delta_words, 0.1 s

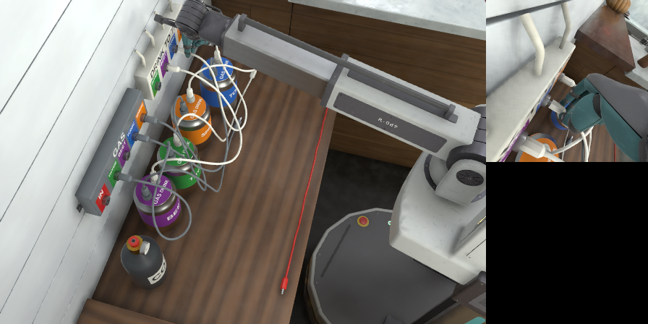R -152 1091 986, -23 97 -11, 26 17 95, 5, tips 13 35 122, 23 58 122, 6 52 123, -8 28 68, -16 31 58. Base. Camera 2155, 0 87 49, 100 0 0

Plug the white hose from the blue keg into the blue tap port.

R left 5 up 1 away 1 tipaway 0 close 5t510547468i496475489m496474483r500500497l500500500 B500500500
